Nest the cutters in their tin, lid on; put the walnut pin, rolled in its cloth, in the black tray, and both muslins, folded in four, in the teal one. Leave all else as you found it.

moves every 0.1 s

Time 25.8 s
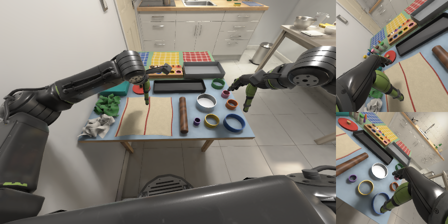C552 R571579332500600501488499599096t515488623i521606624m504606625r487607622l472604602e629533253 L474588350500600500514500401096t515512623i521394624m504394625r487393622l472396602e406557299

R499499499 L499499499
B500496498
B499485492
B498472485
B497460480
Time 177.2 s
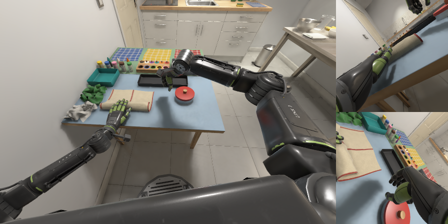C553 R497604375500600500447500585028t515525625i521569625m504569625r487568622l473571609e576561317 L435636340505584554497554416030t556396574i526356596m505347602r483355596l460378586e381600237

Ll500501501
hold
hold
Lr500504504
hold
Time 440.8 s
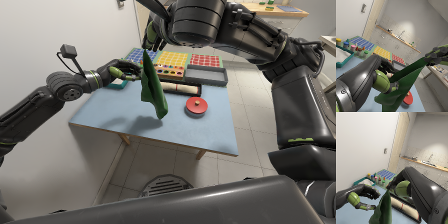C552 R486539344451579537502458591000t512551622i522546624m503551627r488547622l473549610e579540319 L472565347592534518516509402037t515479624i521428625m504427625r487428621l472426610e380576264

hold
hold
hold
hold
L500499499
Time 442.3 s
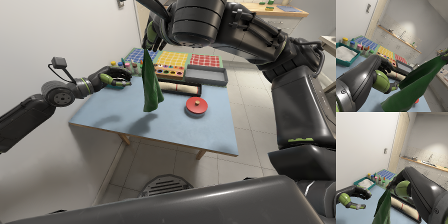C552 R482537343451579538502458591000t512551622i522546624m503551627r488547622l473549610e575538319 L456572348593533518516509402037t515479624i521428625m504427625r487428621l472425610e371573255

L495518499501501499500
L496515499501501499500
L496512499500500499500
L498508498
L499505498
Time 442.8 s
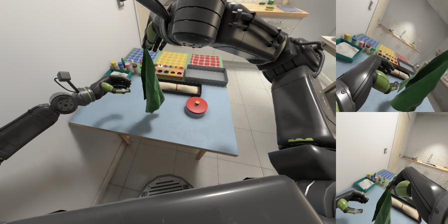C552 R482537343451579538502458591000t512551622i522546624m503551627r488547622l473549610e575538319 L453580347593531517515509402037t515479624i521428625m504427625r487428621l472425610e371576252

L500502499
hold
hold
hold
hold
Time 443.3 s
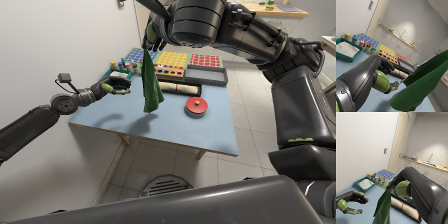C552 R482537343451579538502458591000t512551622i522546624m503551627r488547622l473549610e575538319 L452581347593531517515509402037t515479624i521428625m504427625r487428621l472425610e371576251

hold
hold
hold
hold
hold
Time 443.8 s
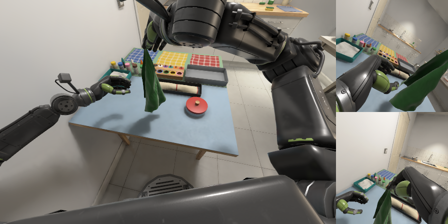C552 R482537343451579538502458591000t512551622i522546624m503551627r488547622l473549610e575538319 L452581347593531517515509402037t515479624i521428625m504427625r487428621l472425610e371576251

hold
hold
hold
hold
hold
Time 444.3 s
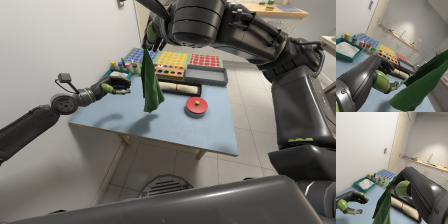C552 R482537343451579538502458591000t512551622i522546624m503551627r488547622l472549610e575538319 L452581347593531517515509402037t515479624i521428625m504427625r487428621l472425610e371576251

hold
hold
hold
hold
hold
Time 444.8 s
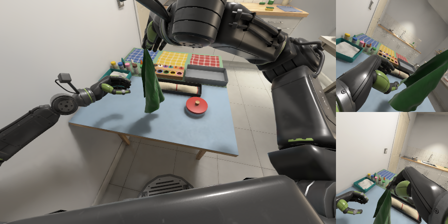C552 R482537343451579538502458591000t512551622i522546624m503551627r488547622l472549610e575538319 L452581347593531517515509402037t515479624i521428625m504427625r487428621l472425610e371576251

hold
hold
hold
hold
hold
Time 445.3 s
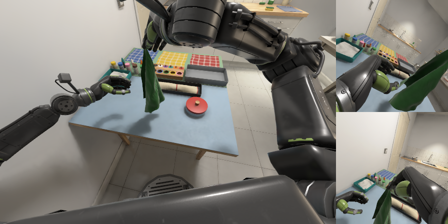C552 R482537343451579538502458591000t512551622i522546624m503551627r488547622l473549610e575538319 L452581347593531517515509402037t515479624i521428625m504427625r487428621l472425610e371576251

hold
hold
hold
L502500499500499500500t500498500i500502500m500503500r500502500l500501500e499496500
L503500498500498499500t500496500i500504500m500505500r500504500l500504500
L503501498500497499500i500501500m500501500
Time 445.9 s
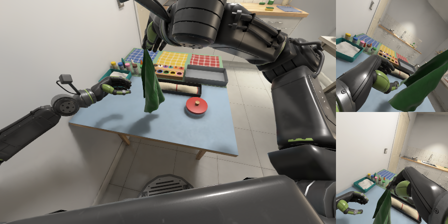C552 R482537343451579538502458591000t512551622i522546624m503551627r488547622l473549610e575539319 L453582347593530519517509402033t515477624i521430625m504430625r487429621l472427610e371575251

L504503498499496500500t501485497i500507499m500504499
L506503496499495500500t500496499i500502499m500502499
L507503496499493499500t501486496i500509498m500506498e504515497
L509504496499491498500t500506502i500498501m500500501e509525496
L510505496499490498500m500499501e514534495
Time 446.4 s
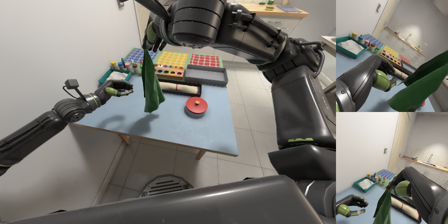C552 R482537343451579538502458591000t512551622i522546624m503551627r488547622l473549610e575538319 L456584346591529528527506404015t516465622i521437624m504435624r487431621l472429610e373582250

L509506496499490498500e517536494
L508506496499490498500m500499500
L509505495499490498500
L509506495499490498500
L509505496499491499500
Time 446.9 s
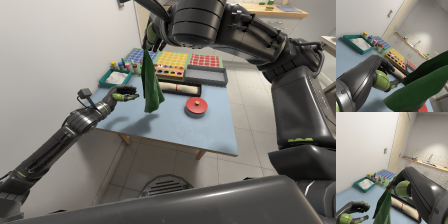C552 R486539344451579537501458591000t512551622i522546624m503551627r488547622l473549610e579540319 L465590345586527544545503411027t515474625i521432625m504432625r487432621l472429610e388602247

L508504496499492499500
L506503497499494499500
L505502498499495499500
L504501498
L503501498500498500500
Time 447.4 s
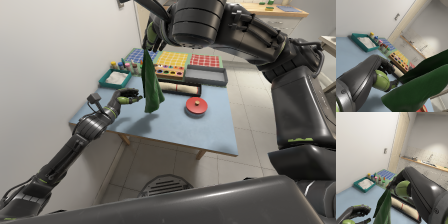C552 R486539344451579537502458591000t512551622i522546624m503551627r488547622l473549610e579540319 L467591344581526553555500416027t515474625i521432625m504432625r487432621l472429610e396611246

hold
hold
hold
L502499499
L503500499
L505500499
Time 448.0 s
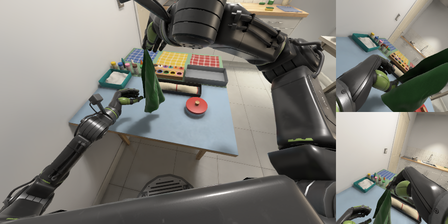C552 R486539344451579537502458591000t512551622i522546624m503551627r488547622l473549610e579540319 L468592344580526554556500417027t515474625i521432625m504432625r487432621l472429610e397612246

L507501500
L509502502
L511502503
L511502504
L510502504
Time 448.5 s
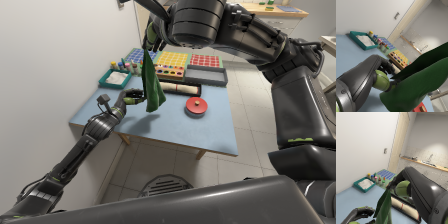C552 R486539344451579537502458591000t512551622i522546624m503551627r488547622l473549610e579540319 L472593345580526554556500417027t515474625i521432625m504432625r487432621l472429610e402615248

L508502504e506503507
L507501503e504502506
L505500502
L503500501
hold
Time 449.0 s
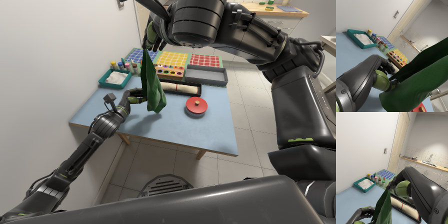C552 R486539344451578537502458591000t512551622i522546624m503551627r488547622l473549610e579540319 L476594347580526554556500417027t515474625i521432625m504432625r487432621l472429610e405616251

hold
hold
hold
hold
hold
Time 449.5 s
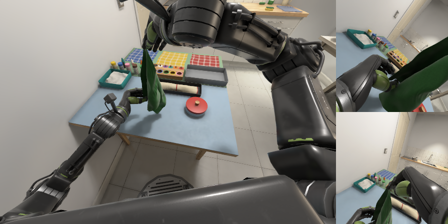C552 R486539344451578537502458591000t512551622i522546624m503551627r488547622l473549610e579540319 L476594347580526554556500417027t515474625i521432625m504432625r487432621l472429610e405616251

hold
hold
hold
hold
hold
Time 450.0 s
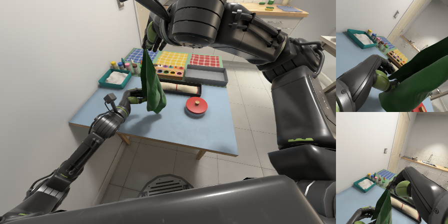C552 R486539344451578537502458591000t512551622i522546624m503551627r488547622l473549610e579540319 L476594347580526554556500417027t515474625i521432625m504432625r487432621l472429610e405616251

hold
hold
hold
hold
hold
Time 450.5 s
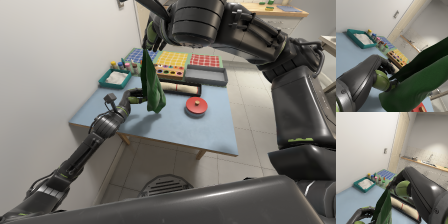C552 R486539344451578537502458591000t512551622i522546624m503551627r488547622l473549610e579540319 L476594347580526554556500417027t515474625i521432625m504432625r487432621l472429610e405616251

hold
hold
hold
Lt500494500i500505500m500505500r500505500l500505500
hold
Li500506500m500505500r500505500l500505500
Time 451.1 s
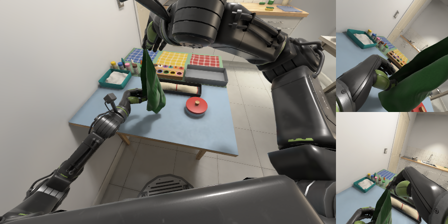C552 R486539344451578537502458591000t512551622i522546624m503551627r488547622l473549610e579540319 L476594347580526554556500417018t515469625i521436626m504437625r487436621l472434610e405616251

Lt500495500i500506500m500505500r500505500l500506500
Lt500496500i500506500m500505500r500505500l500506500
Lt500495500i500506500m500505500r500505500l500507500
Lt499495500i500506500m500505500r500505500l501507499
Lt499495500i500506500m500505500r500505500l501507499
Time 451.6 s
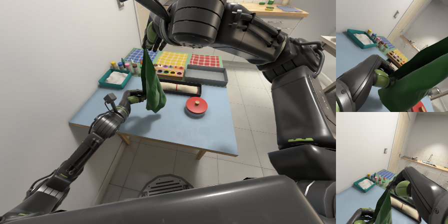C552 R486539344451578537502458591000t512551622i522546624m503551627r488547622l473549610e579540319 L476594347580526554556500417005t515463625i521444626m504443625r487442622l472442610e405616251

Lt500495500i500506500m500505500r500505500l500506500
Lt500495500i500507499m500505500r500505500l500504500
Lt500493500m500505500r500505500l500505500
Li500506498m500506500r500505500
Lt501493497m500502499r500505500
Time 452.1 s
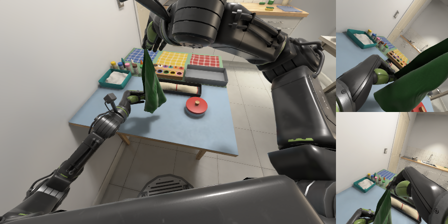C552 R486539344451578537502458591000t512551622i522546624m503551627r488547622l473549610e579540319 L476594347580526554556500417000t514461626i521450626m504450627r487451622l472451609e405616251

Lt503475491i498513495m501507497
Lt505461482i497520491m501511494
Lt507454476i497523488m501513493
Li498524488
hold
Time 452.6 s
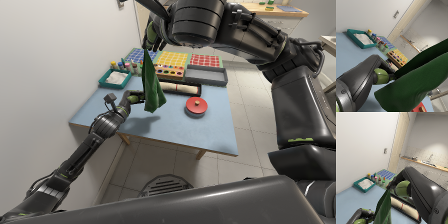C552 R486539344451578537502458591000t512551622i522546624m503551627r488547622l473549610e579540319 L476594347580526554556500417000t515457625i522449626m505453625r487454622l472451609e405616251

hold
hold
hold
hold
hold
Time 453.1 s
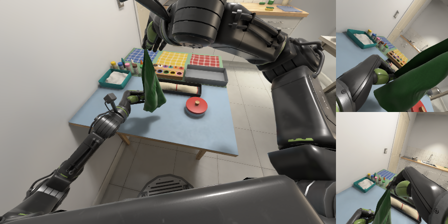C552 R486539344451578537502458591000t512551622i522546624m503551627r488547622l473549610e579540319 L476594347580526554556500417000t515457625i522449626m506453625r487454622l472451609e405616251

hold
hold
hold
hold
hold
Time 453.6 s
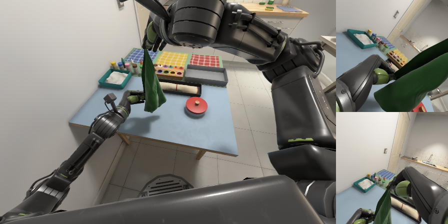C552 R486539344451578537502458591000t512551622i522546624m503551627r488547622l472549610e579540319 L476594347580526554556500417000t515457625i522449626m506453625r487454622l472451609e405616251

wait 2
L499498499
R501499498 L497496500500501501500
R502499498499501499500 L495494500500502503500
R502499497 L493493500500502504500
R502499496499501499500 L490492500500503505500
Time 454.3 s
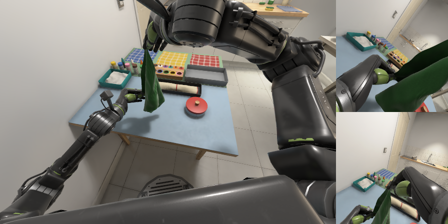C552 R487539343452579537502459591000t512551622i522546624m503551627r488547622l473549610e579540319 L473592348580530552554503416000t515457625i522449626m506453625r487454622l472451609e401613252

R502499496498501499500 L488489500500504507500
R503499496498501498500 L486487500500505508500
R504499495498501498500 L485486500500505509500
R504499494498501498500 L484486500500505510500
R504499494497502498500 L485486499500506510500
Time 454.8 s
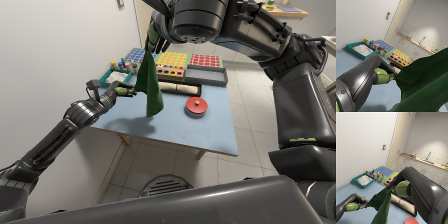C552 R489539341455582535503463593000t512551622i522546624m503551627r488547622l473549610e579538319 L464586348578543545545511411000t515457625i522449626m506453625r487454622l472451609e389600255

R503500494497502498500 L485486498500506510500
R503500494498501498500 L486486498500506510500
R504501493498501497500 L487486498500505509500e484471500
R504501493498502497500 L488486497500505509500
R504502492497502498500 L488486496500506510500
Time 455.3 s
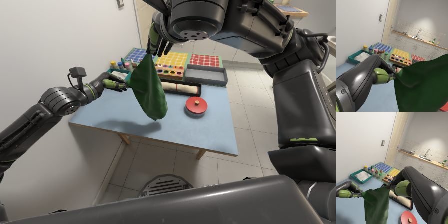C552 R490540338460586532504467594000t512551622i522546624m503551627r488547622l473549610e577536319 L456580347574557537533517407000t515456625i522449626m506453625r487454622l472451609e379584255

R504503492497501498500e502493498 L488486496500506510500
R505505492498501498500e504490496 L488485496500506510500
R505507492498502498500e503491497 L489485494500506510500
R505509491497502498500e503490496 L489485493500505510500
R504511491497501498500e504489495 L489485493500505510500
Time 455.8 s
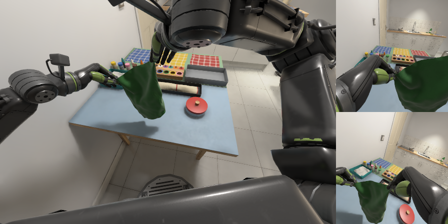C552 R492544334464588529506471596000t512551622i522546624m503551627r488547622l473549610e578531318 L450573344566569530521522405000t515456625i522449626m506452625r487454622l472451609e375573253

R504512491498501498500e503493497 L490486493500506510500
R504512490498502498500e501491497 L491487492500506509500
R504512490497502498500e500490496 L493490492500505509500
R503512491497501498500e498493497 L494492492500505510500
R502511491498501498500e498493498 L496493492500506510500
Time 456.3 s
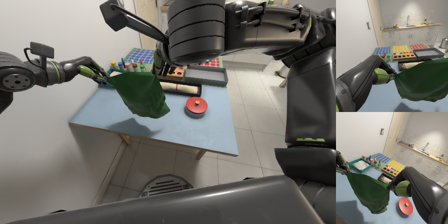C552 R489549329468591526507475597000t512551622i522546624m503551627r488547622l473549610e575525315 L440566340555580523506524403000t515456625i522449626m506452625r487454622l472451609e368565253

R501512491498501497500e496489497 L497495491500506510500
R501512492497502498500e495492498 L497496491500505510500
R501513491497502498500e494498501 L497496491500505510500
R501513491498501498500e492495499 L498497491500505509500
R501514491498501498500e494491498 L498497491500505509500
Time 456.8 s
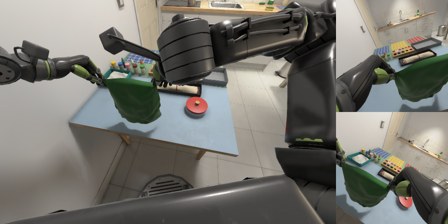C552 R489558324473594523509479597000t512551622i522546624m503551627r488547622l473549610e572521315 L437565335541590518491523403000t515456625i522449626m506452625r487454622l472451609e368562253

R500512492498501498500e494494499 L499497491500505509500
R500511493498501498500e493499501 L500497492500505508500
R501509494498501499500 L500498494500504506500
R501507495498501499500 L500498495500503505500
R501505496 L501499496
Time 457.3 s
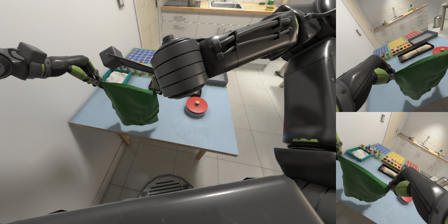C552 R489563321476595519510483598000t512551622i522546624m503551627r488547622l473549610e569520315 L436564332531594515482521404000t515456625i522449626m506452625r487454622l472451609e368560254

R500503497 L501499497500501502500
hold
hold
hold
hold
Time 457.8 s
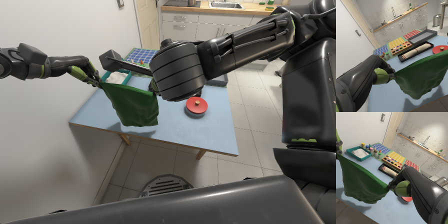C552 R488564321476595519510483598000t512551622i522546624m503551627r488547622l473549610e568521315 L436564331530594515481521404000t515456625i522449626m506452625r487454622l472451609e368560254

R502499500
R503499500
hold
hold
hold
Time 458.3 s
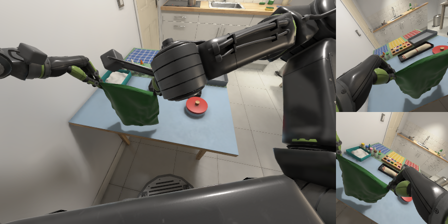C552 R489564321476595519510483598000t512551622i522545624m503551627r488547622l472549610e569521315 L436564331530594515481521404000t515456625i522449626m506452625r487454622l472451609e368560254

hold
hold
hold
hold
hold
R501500499 L501500499
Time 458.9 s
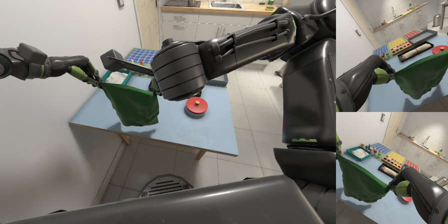C552 R489564321476595519510483598000t512551622i522545624m503551627r488547622l473549610e569521315 L436564331530594515481521404000t515456625i522449626m506452625r487454622l472451609e368560254

R501502500 L502502500
R501505501 L502504501
R502507503 L502506502
R502509504 L502509504
R502511505 L503511506
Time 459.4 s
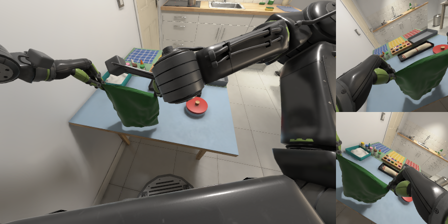C552 R489568322476595519510483598000t512551622i522545624m503551627r488547622l473549610e569523316 L436568333530594515481521404000t515456625i522449626m506452625r487454622l472451609e368561254

R502513507 L504512507
R502514509 L504513508
R503513510 L503513510
R504512511 L503513512
R504512512 L504512512499500501500
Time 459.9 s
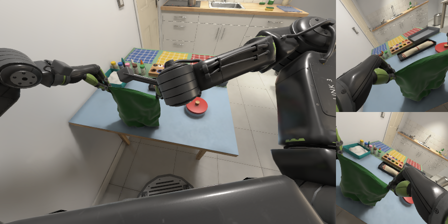C552 R489575327476595519510483598000t512551622i522545624m503551627r488547622l473549610e571529317 L437575338530594515481521404000t515456625i522449626m506452625r487454622l472451609e370565257

R504512513 L504510513
R504511514e507506500 L505510514500500500500
R504510514 L504511515
R504510514 L504510514
R504510514 L504510514
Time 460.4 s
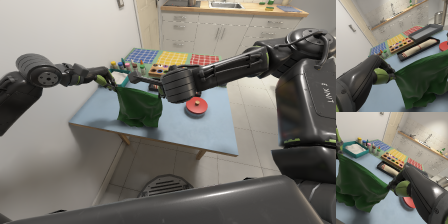C552 R496584336476595519510483598000t512551622i522545624m503551627r488547622l473549610e579535318 L443584347529595514481520404000t515456625i522449626m506452625r487454622l472451609e378570262

R505510514 L504509514
R504510515 L504509514
R504510515 L504509515
R504510514 L505509515
R504509514 L504509515
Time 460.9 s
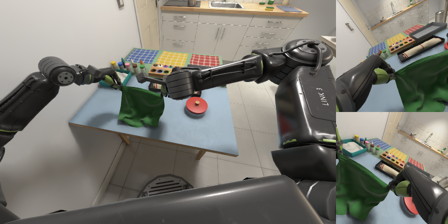C552 R497589344476595519510483598000t512551622i522545624m503551627r488547622l473549610e582540318 L445589354529595514481520404000t515456625i522449626m506452625r487454622l472451609e382574268

R504508515 L504509514499500500500
R504509514e503503499 L504509514
R504509515 L504508515e508502511
R504509515 L504508515
R504510514 L504508514
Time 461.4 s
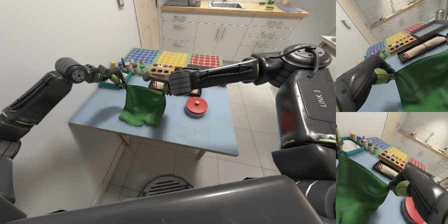C552 R499595353476595519510483598000t512551622i522545624m503551627r488547622l473549610e584543318 L447595364529595513481519404000t515456625i522449626m506452625r487454622l472451609e386575274

R504510514 L504511514
R504510514 L504510514
R504510513 L504510514
R503511513 L504510513
R503511513 L503510513
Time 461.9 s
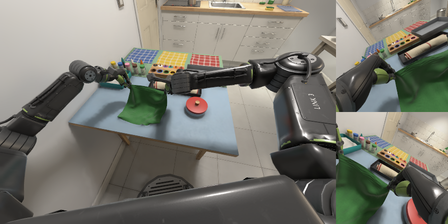C552 R501602362476595519510483598000t512551622i522545624m503551627r488547622l473549610e585547318 L448602372529595513481519404000t515456625i522449626m506452625r487454622l472451609e391578279

R503511513 L503510514
R504511513 L504511513
R504511513 L504511513
R503512512e498504501 L503512512500500501500
R503512512 L503512512
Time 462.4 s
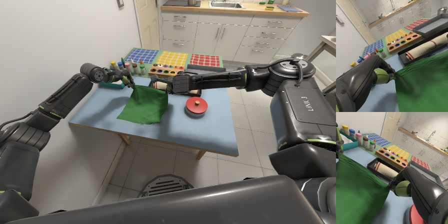C552 R502608368476595519510483598000t512551622i522545624m503551627r488547622l473549610e585551318 L450608379529595513481519404000t515456625i522449626m506452625r487454622l472451609e397580283

R503512512 L503512512500500500500
R502513511 L503512511
R502512509 L502512509
R502510507 L502510507
R502508505 L502508505
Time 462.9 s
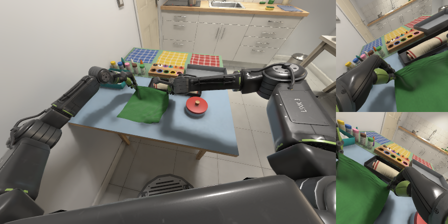C552 R503615375476595519510483598000t512551622i522545624m503551627r488547622l473549610e584555318 L451615385529595512481518403000t515456625i522449626m506452625r487454622l472451609e403582287

R501507503 L502507504
R501504502 L501504503
R501502501 L501502501
hold
L500500499
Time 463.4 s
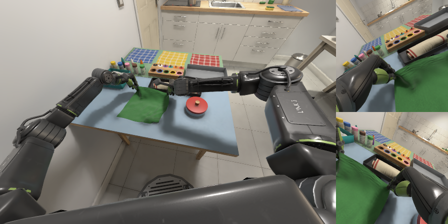C552 R504618377476595519510483598000t512551622i522545624m503551627r488547622l473549610e583556319 L451618387529595512481518403000t515456625i522449626m506452625r487454622l472451609e404583288

R500499500 L500499499
L500499499499500500500
R500499499
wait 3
L500498499
R500499499
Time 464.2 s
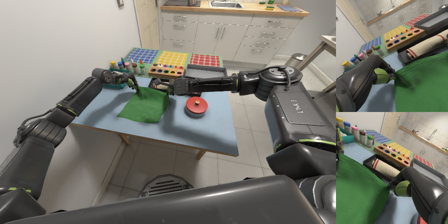C552 R504618377476595519510483598000t512551622i522545624m503551627r488547622l473549610e583556319 L451618387529595511481517403000t515456625i522448626m506452625r487454622l472451609e405583288

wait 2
R499498498 L499498498
R498497497501500500500 L498497497501500500500
R497495496502500500500 L497496495
R496494494502500500500 L496494494502500500500
R494493493503500500500 L495493493502500500500
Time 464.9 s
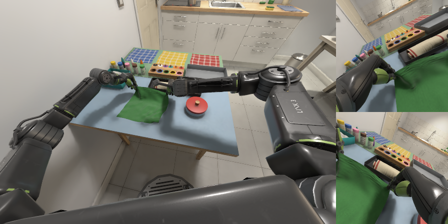C552 R503617376476595521510481598000t512551622i522545624m503551627r488547622l473549610e583556319 L450617386529595512481518403000t515456625i522448626m506452625r487454622l472451609e402583286

R494493492503500499500e495496502 L494493491502500500500e490497492
R493493489504500499500e494496502 L493493489502500499500
R492492487505500500500 L491492488503500499500
R491494486504500500500 L491493487503500499500
R492495487504500499500 L492495486503500500500
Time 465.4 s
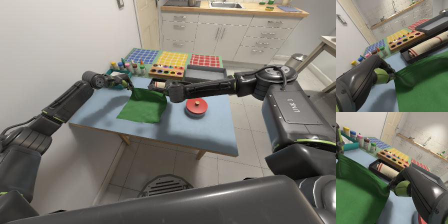C552 R498614370477593528510473596000t512551622i522545624m503551627r488547622l472549610e580556320 L446614380530594518482524405000t515456625i522449626m506452625r487454622l472451609e396583280

R493496486505500499500 L493496486503501500500
R493497485505500500500 L493496486503501499500
R493497485504500500500 L492496485503500499500
R493497484504500499500e490499503 L492497484502500500500
R493497483505500499500 L493497484503500500500
